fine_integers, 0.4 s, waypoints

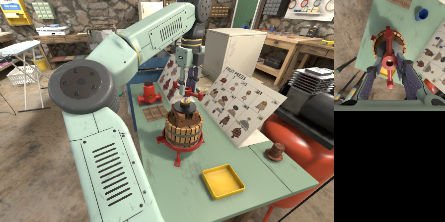R 723 153 316, 0 1 -100, 89 -46 0, 36. Base. Camera 238 33 564, 75 31 -58, 38 -92 0
72263,15265,31620,-26755,-16323,-76,3557,0,0,0

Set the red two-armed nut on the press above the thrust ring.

72186,15450,30420,-26893,-16170,22,0,-26,29,1
